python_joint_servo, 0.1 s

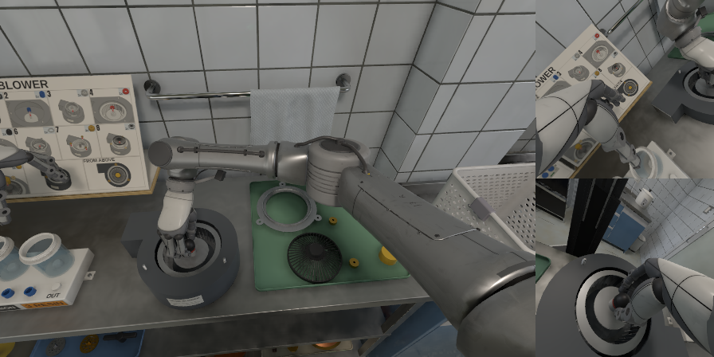R joints 78 6 -72 70 112 -85 -88, 508 165 100, 0 1 -100, -95 31 0, 28, tips 15 29 134, 26 73 135, 6 72 136, -11 43 71. L joints 32 107 -40 129 82 -38 26, 533 440 277, 0 0 -100, -94 34 0, 104, tips 9 10 133, 25 -112 135, 6 -113 135, -11 -113 131. Torso joints 750. Base. Camera 138 -4 664, 72 -7 -69, -9 -100 0
right.servo_j([1.354, 0.112, -1.254, 1.219, 1.955, -1.477, -1.536])
right.gripper.move(0.028)
right.move_thumb(0.015, 0.029, 0.134)
right.move_index(0.026, 0.073, 0.135)
right.move_middle(0.006, 0.072, 0.136)
right.move_ring(-0.011, 0.043, 0.071)
left.servo_j([0.563, 1.859, -0.706, 2.245, 1.424, -0.670, 0.458])
left.gripper.move(0.104)
left.move_thumb(0.009, 0.010, 0.133)
left.move_index(0.025, -0.112, 0.135)
left.move_middle(0.006, -0.113, 0.135)
left.move_ring(-0.011, -0.113, 0.131)
torso.move(0.750)
base.move(0.000, 0.000, 0.000)

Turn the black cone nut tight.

right.servo_j([1.374, 0.055, -1.253, 1.133, 1.958, -1.588, -1.681])
right.gripper.move(0.021)
right.move_thumb(0.015, 0.030, 0.134)
right.move_index(0.026, 0.069, 0.135)
right.move_middle(0.006, 0.068, 0.136)
left.servo_j([0.565, 1.858, -0.705, 2.247, 1.421, -0.673, 0.463])
